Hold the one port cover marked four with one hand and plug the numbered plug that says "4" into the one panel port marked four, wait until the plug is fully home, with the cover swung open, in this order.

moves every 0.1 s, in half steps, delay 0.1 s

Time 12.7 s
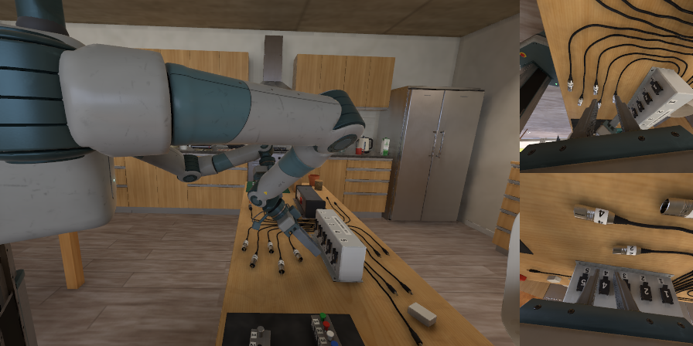C512 R549602425570572502497500600032e534498367 L518583465517582446595502532041e424549490

hold
L503500497500500497500
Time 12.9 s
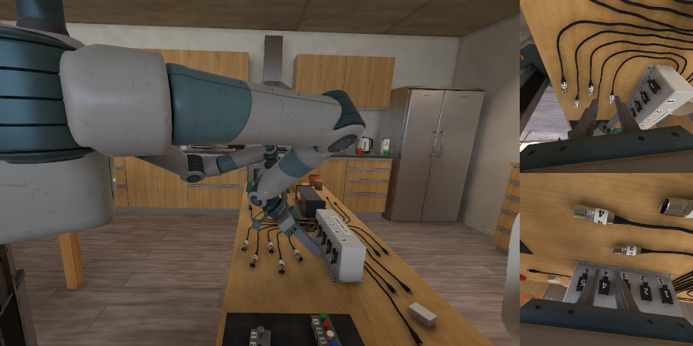C512 R549602425569572502497500600032e534498367 L522585464516582445596501530041e428548488

R499496499
hold
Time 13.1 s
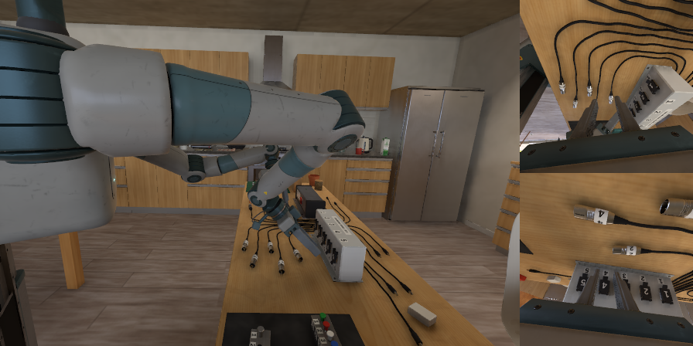C512 R549602425570572502497500600032e534498367 L522585464517582445596500530041e428548488

hold
hold
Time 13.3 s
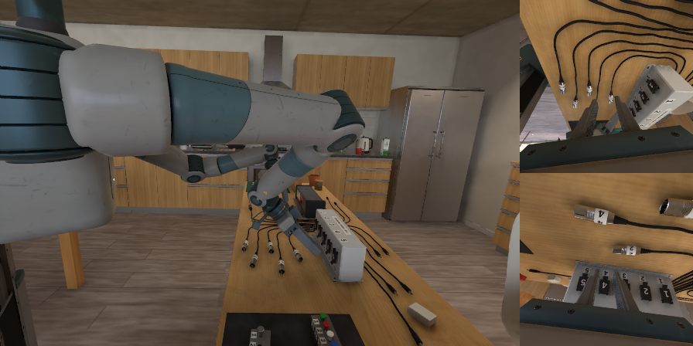C512 R549601425570572502497501600032e534498367 L522585464517582445596500529041e428548488

hold
R498496496 L498496496
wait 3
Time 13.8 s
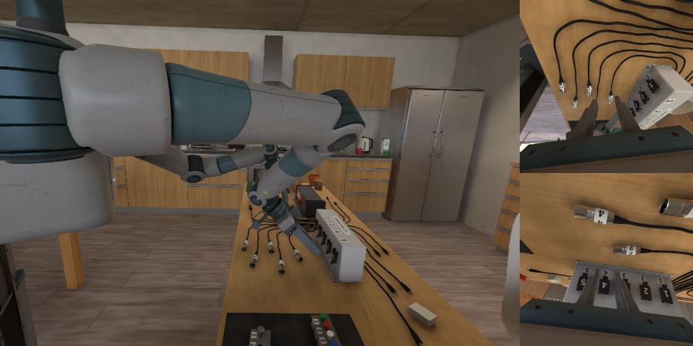C512 R549601425570572502497500600032e534498367 L522585464517582445596500529041e428548488

R514506496501500499496e510524482
R527512497e514538475
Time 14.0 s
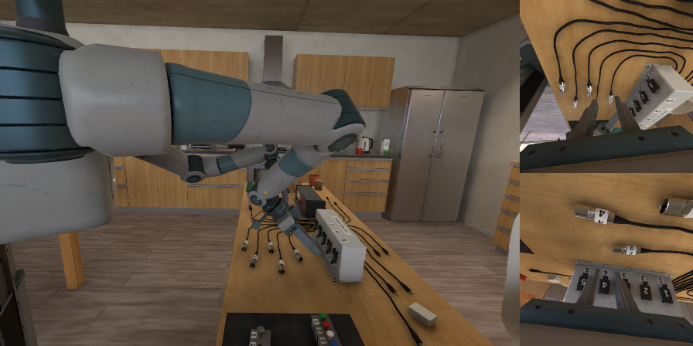C512 R549601425570572502497500600032e534498367 L522585464517582445596500530041e428548488

R538520496e517544469
R542518497e511532478
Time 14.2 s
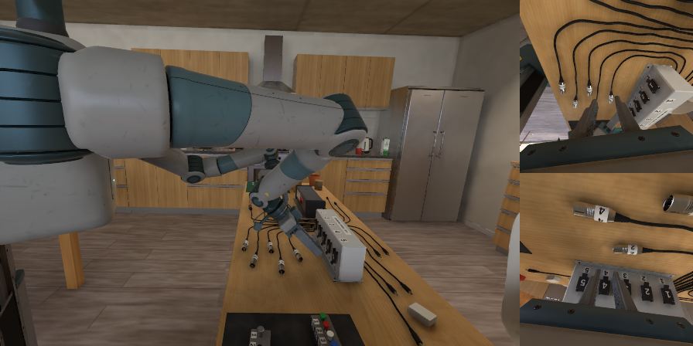C512 R551602425570572502497500600028e535500365 L522585464517582445596500530041e428549488

R535516496
R527512497
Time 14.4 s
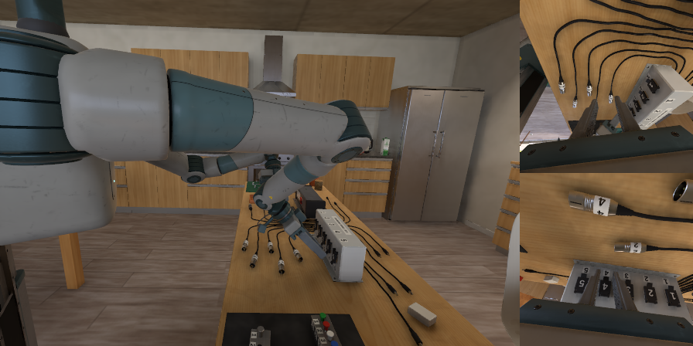C512 R554604425570572502497500600028e536503363 L522585464517582445596500530041e428549488

R515506498
hold
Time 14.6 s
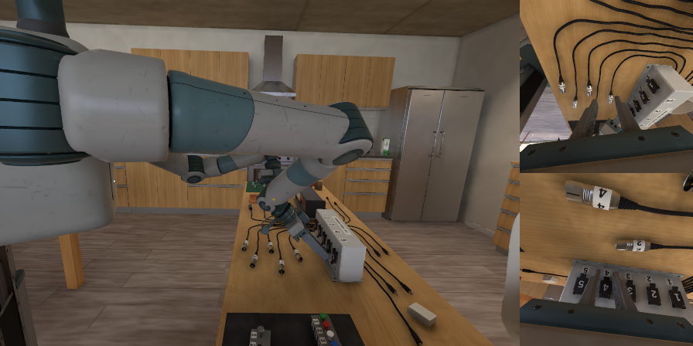C512 R556605424570571502497500600028e536504362 L522585464517582445596500529041e428549488

hold
R501498499500500500494
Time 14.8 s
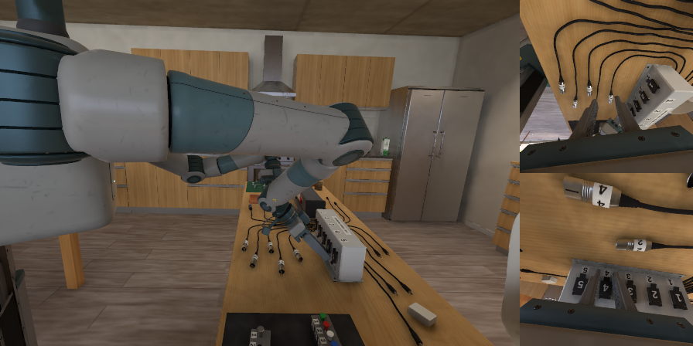C512 R557605425570572502497500600028e536504362 L522585464517582445596500529041e428549488

hold
hold
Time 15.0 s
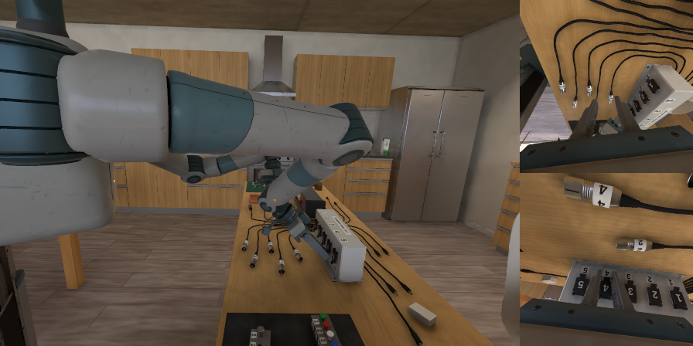C512 R557606424570572502497500600022e536504362 L522585464517582445596500530041e428549488

hold
R501498499500500500489
hold
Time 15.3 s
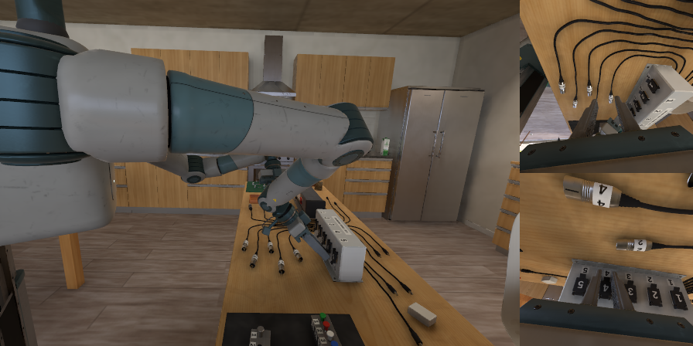C512 R557606424570572502497500600022e536504362 L522585464517582445596500529041e428549488

R500498494501500501500
R494496495501500508500
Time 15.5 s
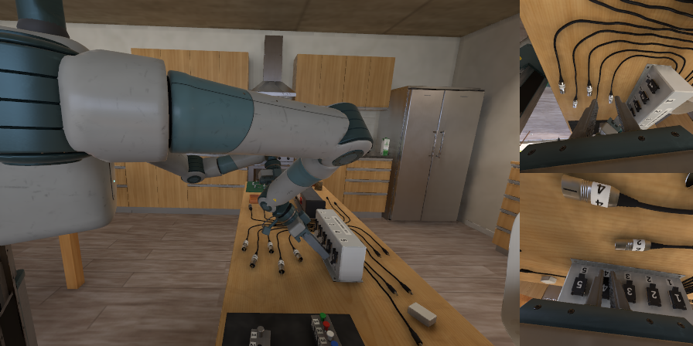C512 R557606425570572502497500600014e536504362 L522585464517582445596500530041e428549488

R490496494500500518497
R481494494498502530506
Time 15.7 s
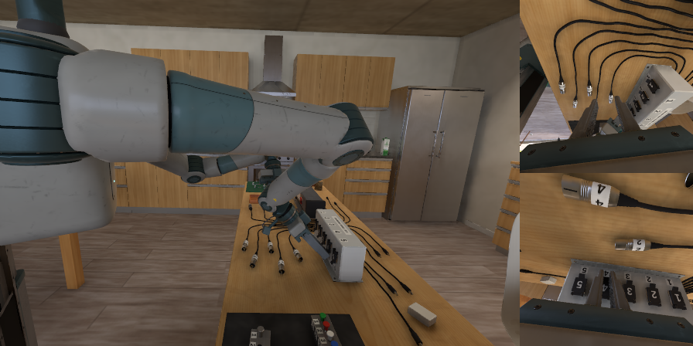C512 R557606425569572502497500600014e537504362 L522585464517582445596500530041e428549488

R476490494498502538500
R471486493499502547500
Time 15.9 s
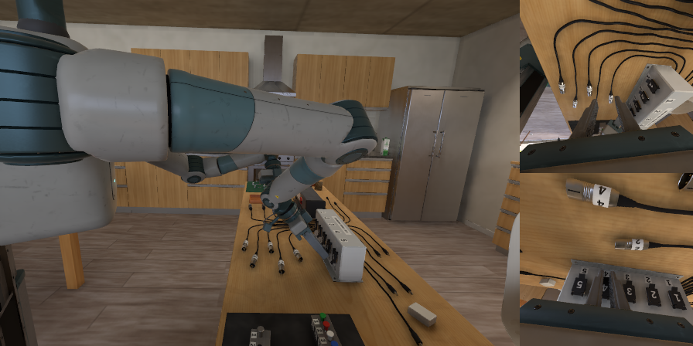C512 R556605425564577502497500600014e538503360 L522585464517582445596500529041e428549488

R468482493499500550500
R471480493500500551500
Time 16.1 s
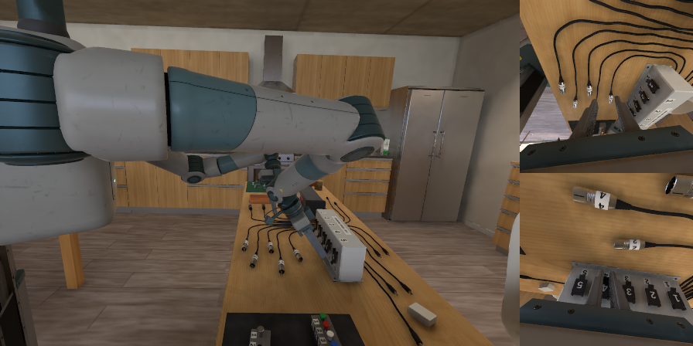C512 R554605425554584501497500600014e540501356 L522585464517582445596500529041e428549488

R471476493499500550500 L498498493
R474474493499500550500 L497504479494504500500
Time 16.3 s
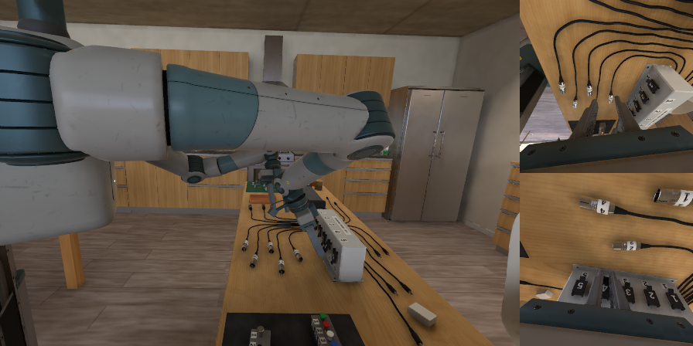C512 R552604425542591501497500600014e542499352 L522585464517582445596500530041e428549488

R476472494499500550500 L496512459489508498500
R478470494499500550500 L496520435479514497500
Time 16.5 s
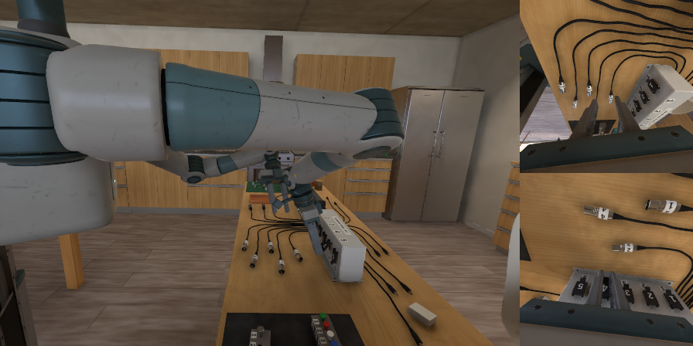C512 R550602425529596501497500600014e543499349 L522585463517581445596500529041e428549488

R481468494497500551500 L495528418474518496500
R484466494497500551500 L494532404469522496500
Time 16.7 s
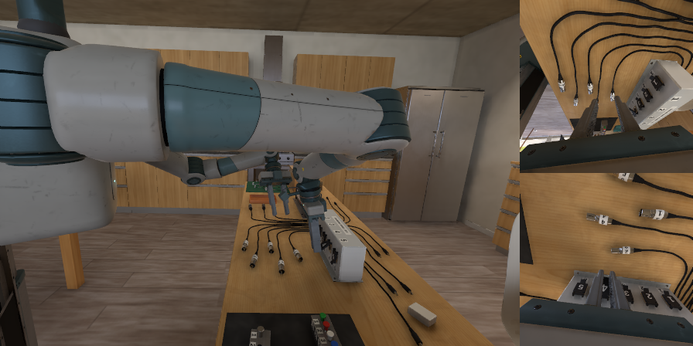C512 R548600425516599501497500600014e544499346 L522586459516579441596500526041e428551487

R487466494497500551500 L492534400467522495500
R490464494499500550500 L492534394464524495500
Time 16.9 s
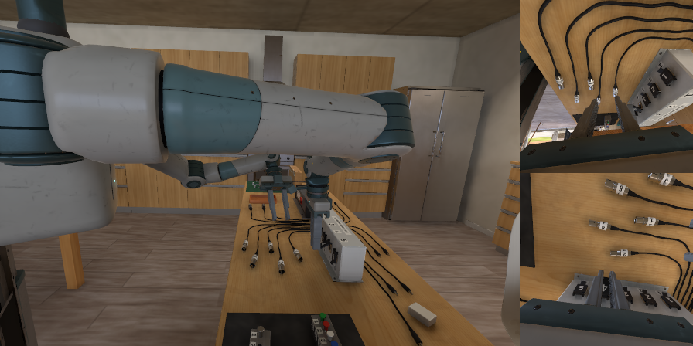C512 R547598425501600500497500600014e545501344 L522589453513574434598501521041e429554484

R494464495499500550500 L492534394464524495500
R498466493499500550500 L492534397464524495500
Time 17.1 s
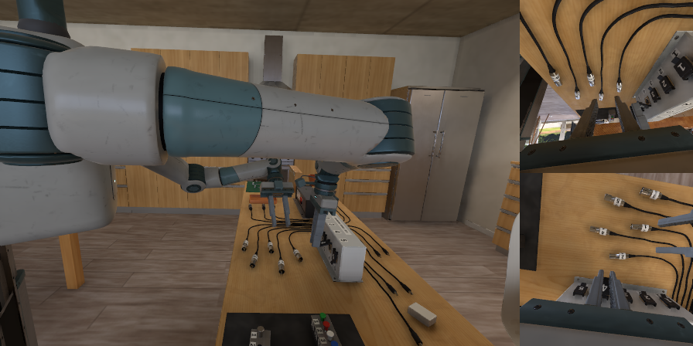C512 R547596425488599500497500600014e545503344 L521592445510567427599502515041e431558480

R500466494497500548500 L494532401467522495500
R502470494498500544500 L493528414471520496500
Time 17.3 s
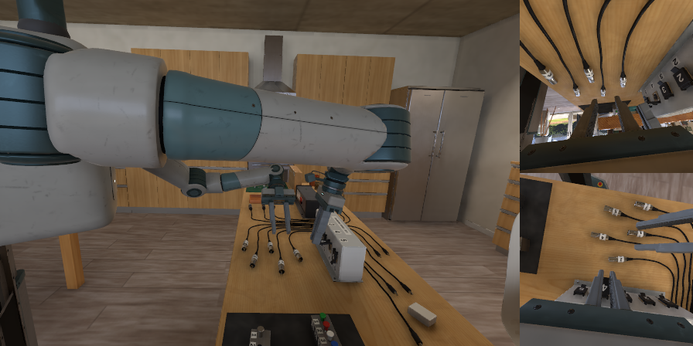C512 R546593425474597499497500600014e544506344 L521595437505560420600502508041e433561475

R502472494499500537500 L494522428477516496500
R502480494499500526500 L494514452484510497500
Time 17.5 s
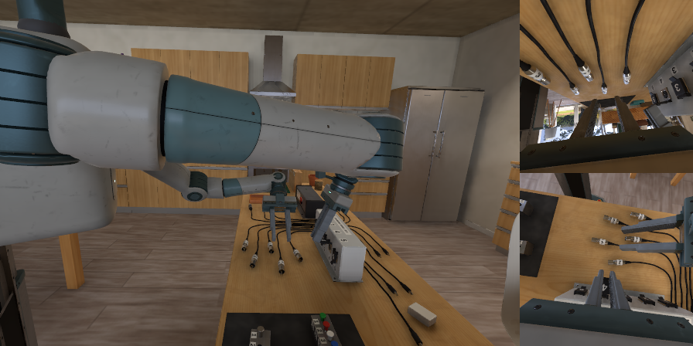C512 R547591425462592499497500600014e543508347 L520597430501552415600501502041e435563471

L495508472
hold
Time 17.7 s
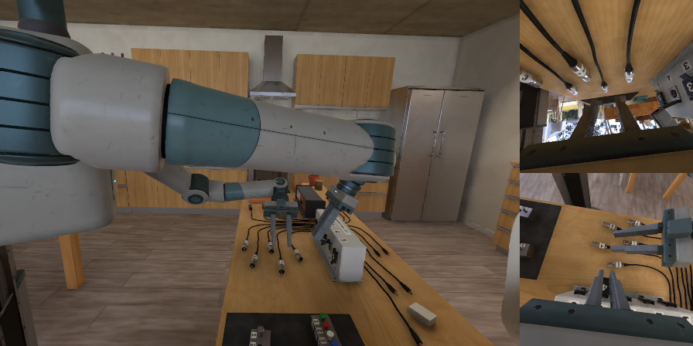C512 R547589425453588499497499600014e542510350 L520599425498548412600500498041e437565468

L497498495
hold
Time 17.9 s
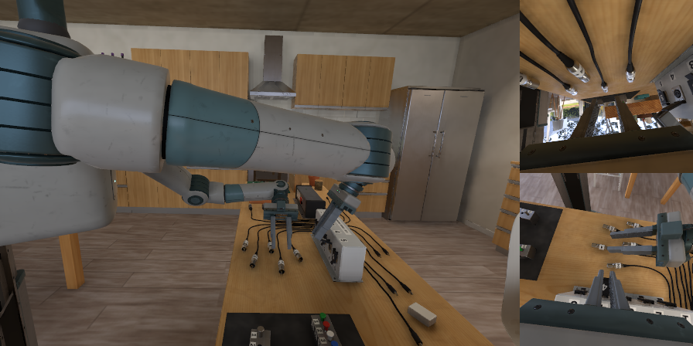C512 R547589425451587499497499600014e541511351 L520599424498546411600500497041e437565467

hold
L499512486500500500494
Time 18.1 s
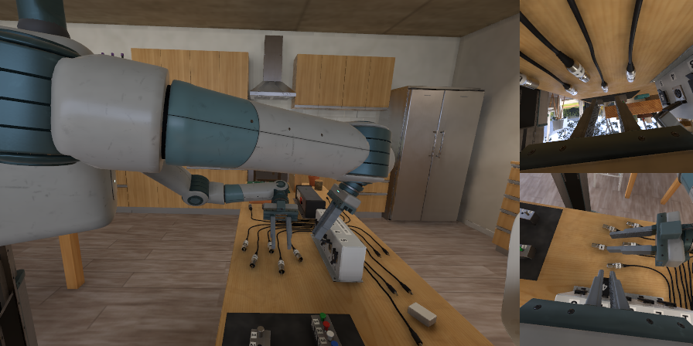C512 R547589425451587499497500600014e541511351 L520599424498546411600500497041e437565467

L498526475
L496540465
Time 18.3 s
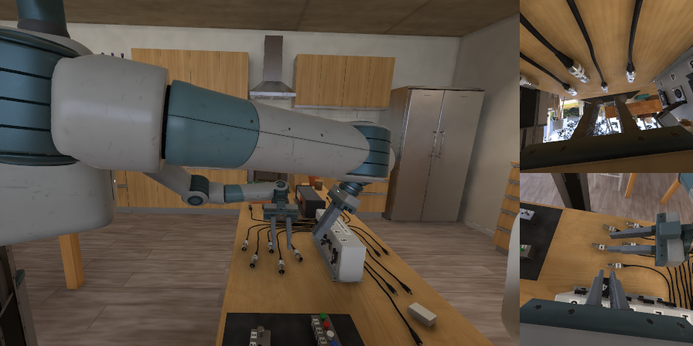C512 R547589425451587499497500600014e541511351 L520600423498546411600500497035e437565467

L496544465
L497542470
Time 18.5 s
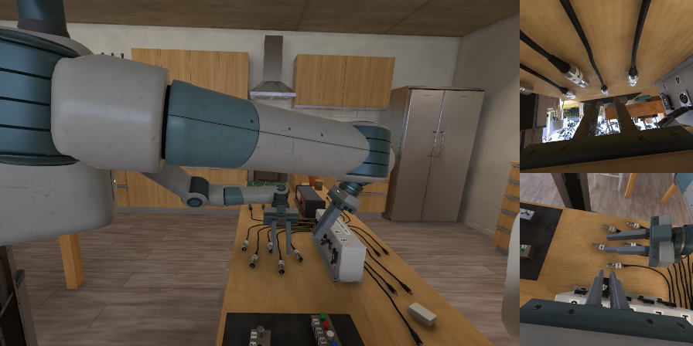C512 R547589425451587499497500600014e541511351 L520603421498546411600500497035e437567465

L496538480
L498526487
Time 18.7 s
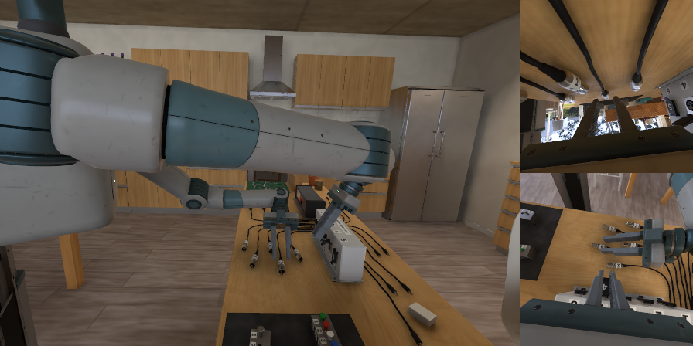C512 R547589425451587499497500600014e541511351 L520607418498546411600500497035e437568463

L498516493
hold
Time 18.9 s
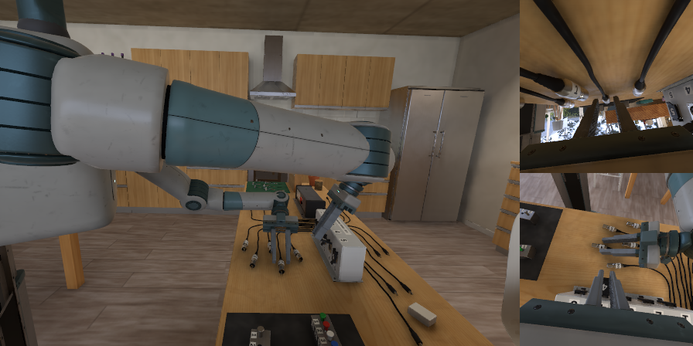C512 R547589425451587499497500600014e541511351 L520609418498546411600500497035e437569462

hold
hold
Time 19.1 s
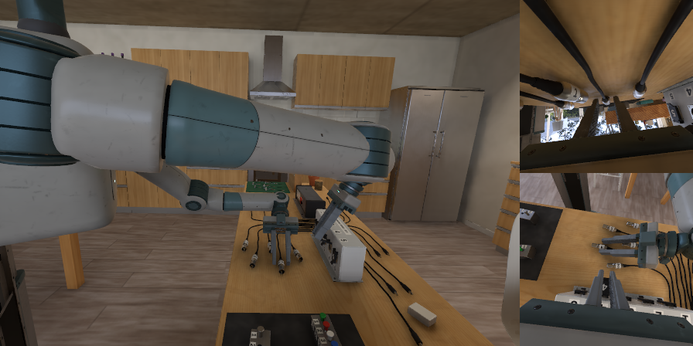C512 R547589425451587499497500600014e541511351 L520610418498546411600500497035e437569462

L499498499500500500493
hold
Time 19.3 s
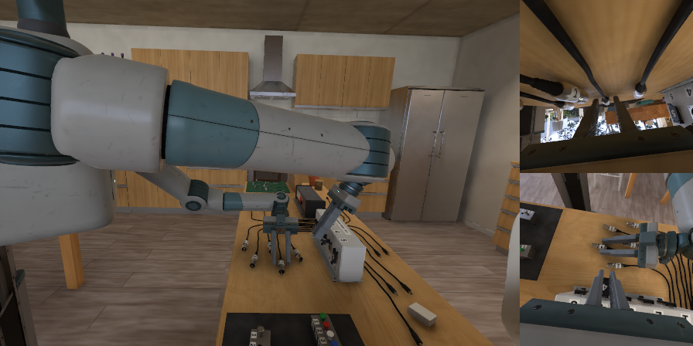C512 R547589425451587499497500600014e541511351 L520610417498546411600500497035e437569462

hold
hold
L497496497500500500473
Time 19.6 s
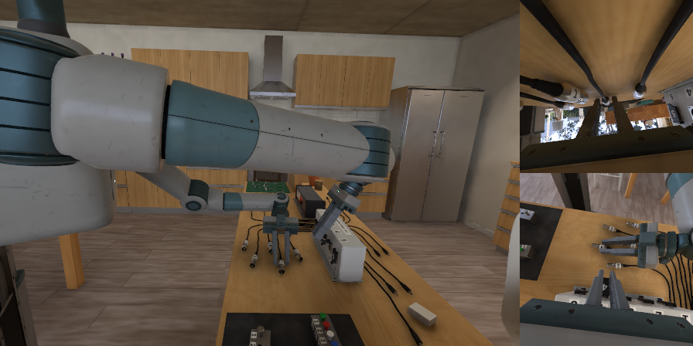C512 R547589425451587499497500600014e541511351 L520610418498546411600500497028e438569462

hold
hold
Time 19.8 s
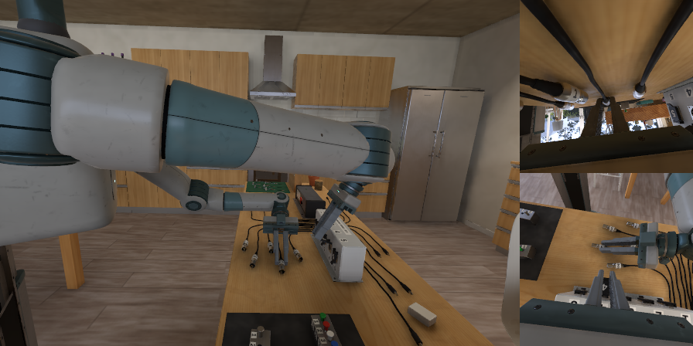C512 R547589425451587499497500600014e541511351 L520610418498546411600500497018e438569462

hold
L499498499
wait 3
L500474497503498500500
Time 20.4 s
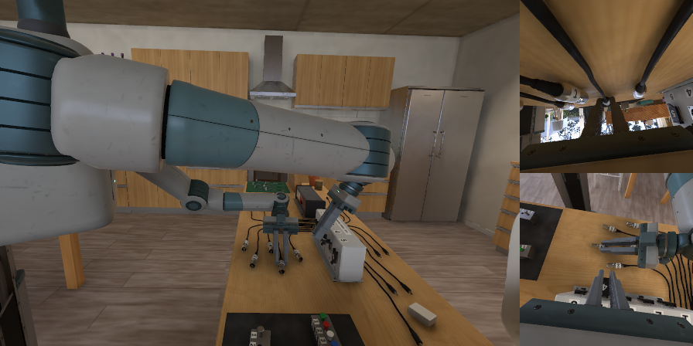C512 R547589425451587499497500600014e541511351 L520610418497546411600500497018e438569462

L500450497507494501500
L501424496514486502500e475494534
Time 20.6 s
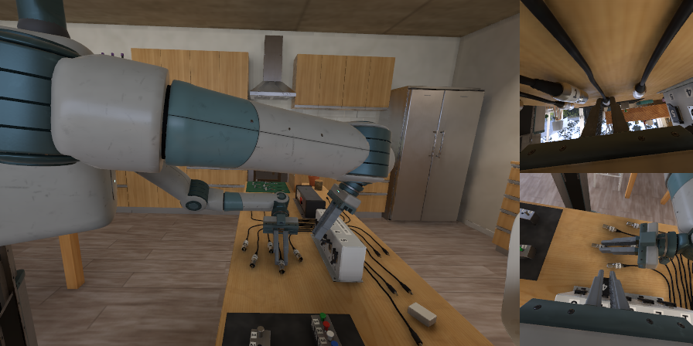C512 R547589425451587499497500600014e541511351 L520610418498546411600500497018e437569462

L502412494520480504500e470494540
L505408491524472506500
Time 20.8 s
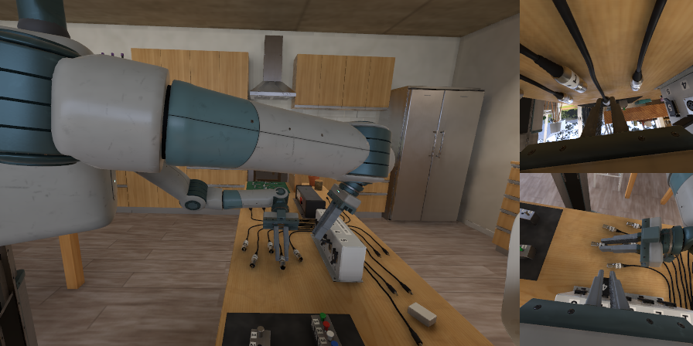C512 R547589425451587499497500600014e541511351 L520605417500549413600500500018e435569464

L509410490527468508500
L513422488525462508500
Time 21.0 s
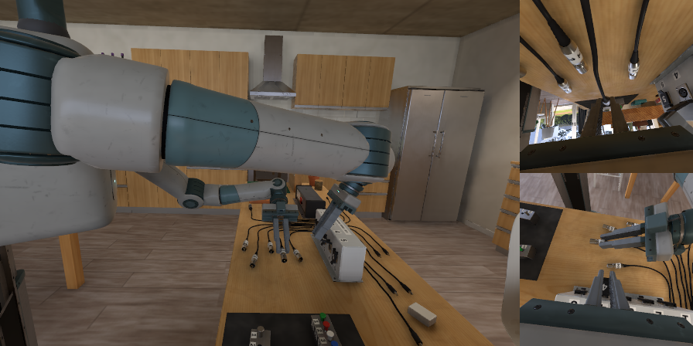C512 R547589425451587499497500600014e541511351 L521598417505555416600502507018e432569467

L516436488517458507500
L519454485510454506500
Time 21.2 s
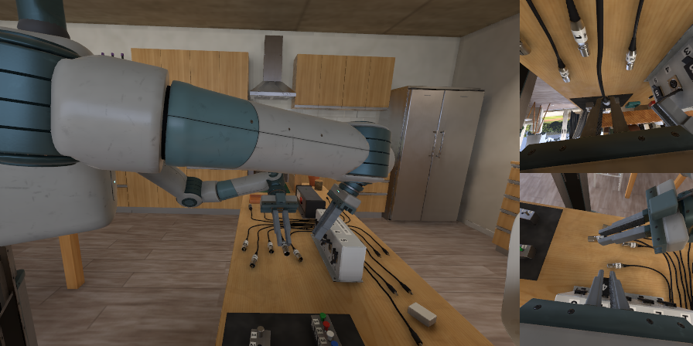C512 R547589425451587499497500600014e541511351 L522591417511561422599503516018e431568470

L522468484502452504500
L523480483496450504500
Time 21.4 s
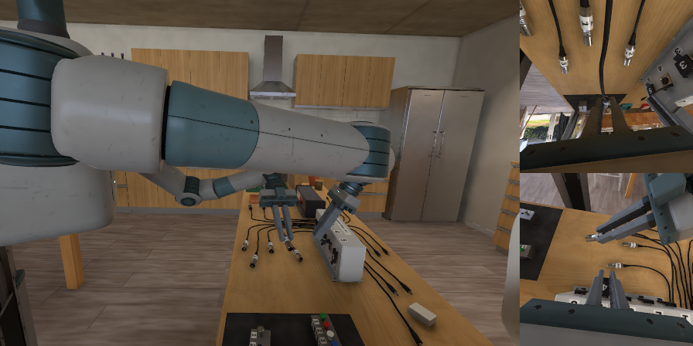C512 R547589425451587499497500600014e541511351 L523587416519565426596504528018e429568471

L525488484492448503500
L528496490490448502500
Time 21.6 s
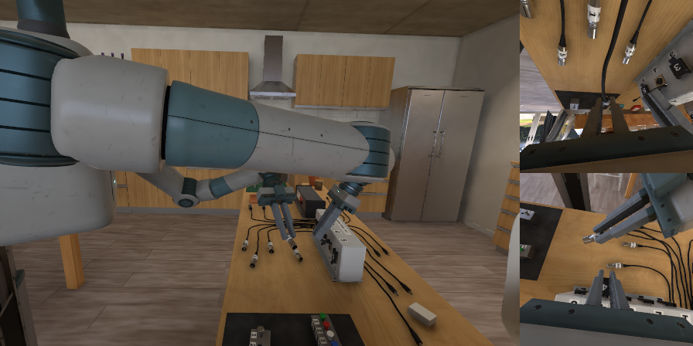C512 R547589425451587499497500600014e541511351 L525586414528565429591505540018e426570471

L528504495490448499500
L531514504489448498500
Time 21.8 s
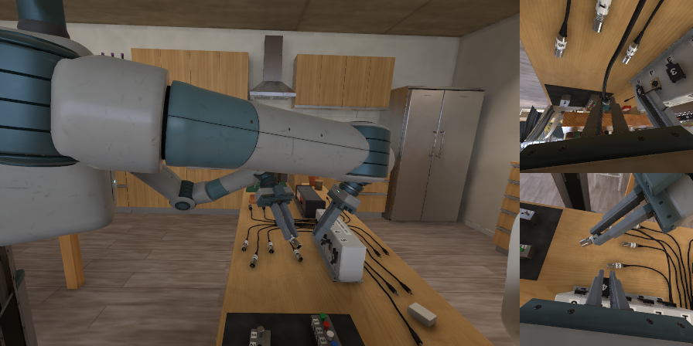C512 R547589425451587499497500600014e541511351 L527585414537563432585507553018e423573470

L532520509488448495500
L533526514488448495500
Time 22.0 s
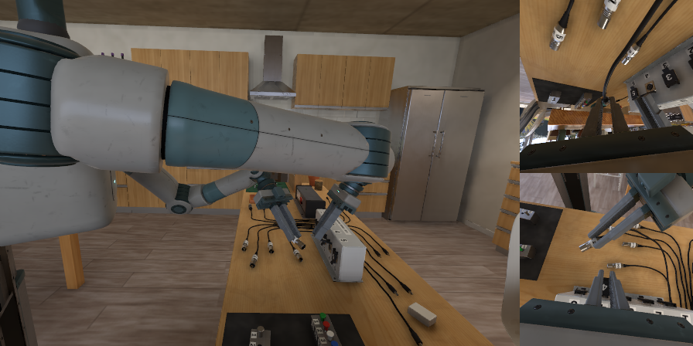C512 R547589425451587499497500600014e541511351 L530586414546562436577509564018e420576468

L532528515487450494500
L532528518488450492500
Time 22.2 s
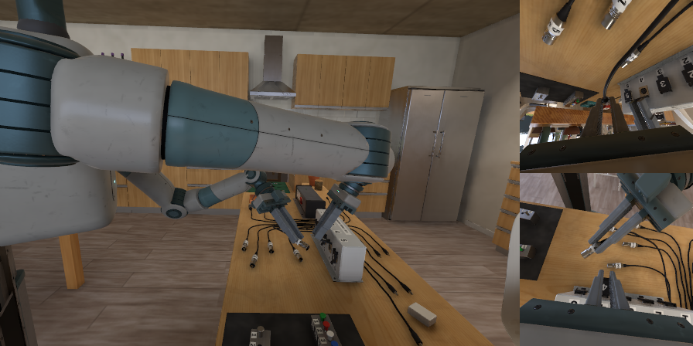C512 R547589425451587499497500600014e541511351 L532588415555559441567510573018e417580465

L532526518488448492500
L531522519490448494500
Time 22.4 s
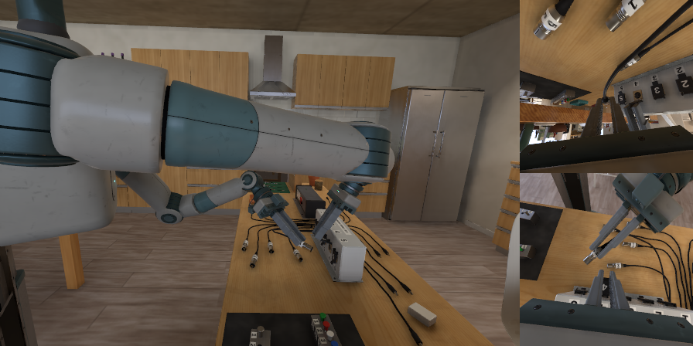C512 R547589425451587499497500600014e541511351 L535591416563556447557512581018e413584461

L531518519490448494500e476548412
L530514521491448492500e483546405
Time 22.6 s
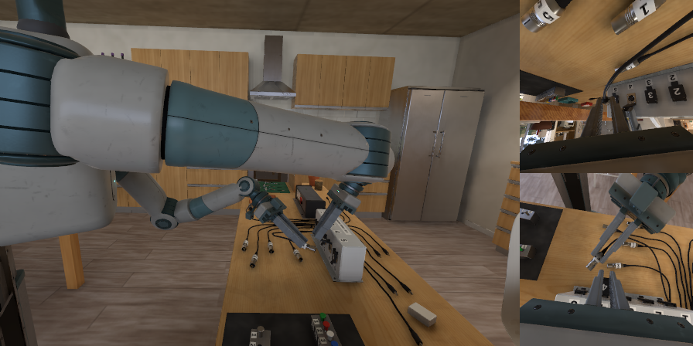C512 R547589425451587499497500600014e541511351 L538593418571553454546514588018e410588456

L528512520493448493500
L527510521494446492500
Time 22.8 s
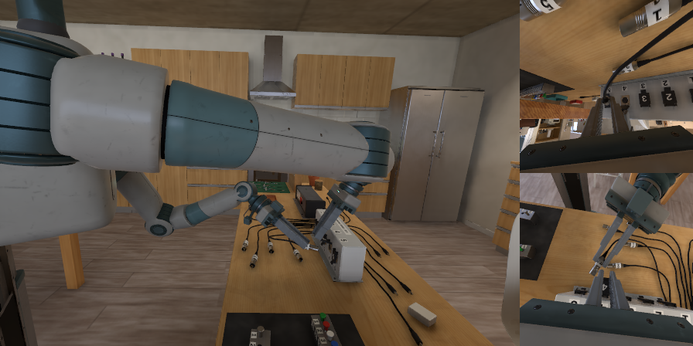C512 R547589425451587499497500600014e541511351 L540594419578551463534516593018e409591449

L527510521494448492500
L522508520494454492500
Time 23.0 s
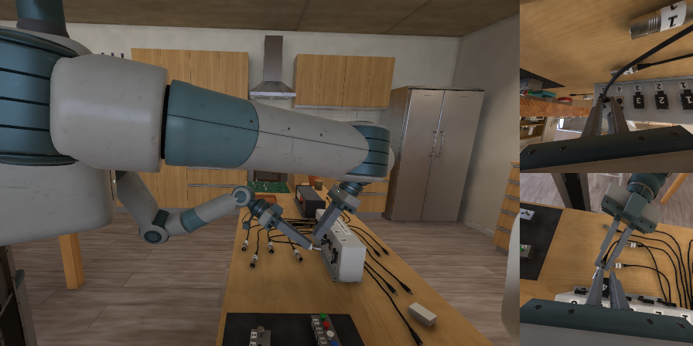C512 R547589425451587499497500600014e541511351 L543595421583549473521517596018e408595442

L518506516494460495500
L518502510
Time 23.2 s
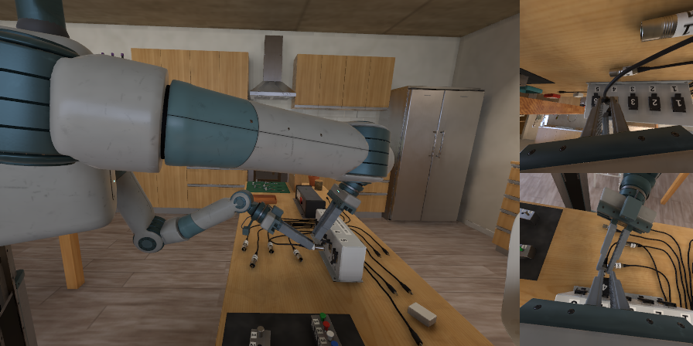C512 R547589425451587499497500600014e541511351 L545596423587546483509519598018e407597433

L517500505499484499500
L514498502
